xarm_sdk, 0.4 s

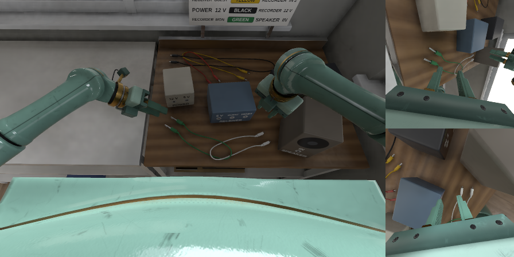R 399 -234 913, 13 -8 -99, -75 -66 -5, 34. L 393 110 906, 2 -72 -70, -18 -69 70, 35. Base. Head 0 66. Camera 107 0 1409, 41 0 -91, 1 -100 0
right.set_servo_cartesian([399.1, -234.0, 913.0, -177.2, -8.2, -49.3])
right.set_gripper_position(260)
left.set_servo_cartesian([392.8, 110.0, 906.5, 134.8, -8.6, -6.4])
left.set_gripper_position(269)
base.move(0.0, 0.0, 0.0)
head.move(0.5, 65.7)

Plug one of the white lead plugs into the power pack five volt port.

right.set_servo_cartesian([373.9, -240.5, 905.6, -179.8, -5.9, -51.8])
left.set_servo_cartesian([393.0, 110.2, 906.1, 134.8, -8.6, -6.4])
